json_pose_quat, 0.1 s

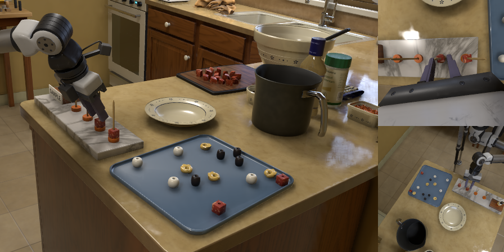R 656 77 67, 47 3 -88, 8 -100 1, 29. Camera 142 -720 466, 66 63 -41, 71 -70 7
{"arm": {"position": [0.656, 0.077, 0.067], "rotation": [0.006, -0.969, -0.039, -0.243], "gripper": 0.029}}

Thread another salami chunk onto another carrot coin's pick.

{"arm": {"position": [0.634, 0.052, 0.087], "rotation": [0.007, -0.969, -0.039, -0.243]}}
